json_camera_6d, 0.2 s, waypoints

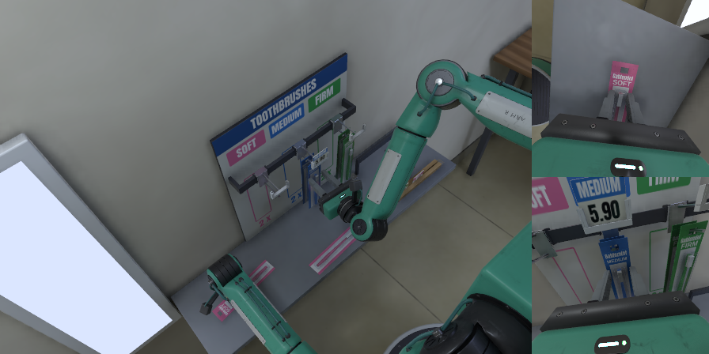R 148 5 1172, -51 -57 64, 84 -50 23, 35. L -104 364 1248, 0 58 81, -71 -57 41, 22. Base. Camera 1217, -13 -59 -80
{"right": {"position": [0.148, 0.005, 1.172], "rotation": [-0.189, -0.650, -0.736, 0.837, -0.499, 0.226], "gripper": 0.035}, "left": {"position": [-0.104, 0.364, 1.248], "rotation": [-0.707, 0.576, -0.410, -0.707, -0.573, 0.415], "gripper": 0.022}, "base": [0.000, 0.000, 0.000]}

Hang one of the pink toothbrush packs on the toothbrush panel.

{"right": {"position": [0.160, 0.019, 1.163], "rotation": [-0.188, -0.651, -0.736, 0.837, -0.498, 0.226], "gripper": 0.035}, "left": {"position": [-0.106, 0.355, 1.236], "rotation": [-0.725, 0.552, -0.411, -0.688, -0.598, 0.411], "gripper": 0.020}, "base": [0.000, 0.000, 0.000]}
